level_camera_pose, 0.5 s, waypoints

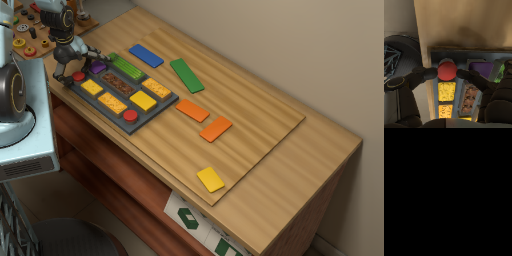R -401 1179 1283, 7 100 6, 68 -9 73, 39, tips 0 -34 157, 30 124 157, 0 28 161, -30 125 157. Base. Camera 1243, 1 75 66, 100 -2 0
R400795571507600506568491573039t500500500i500500500m500500500r500500500 B500500500

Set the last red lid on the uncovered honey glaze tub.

R400794571507600506568491573041t500499500m500501500r500501500
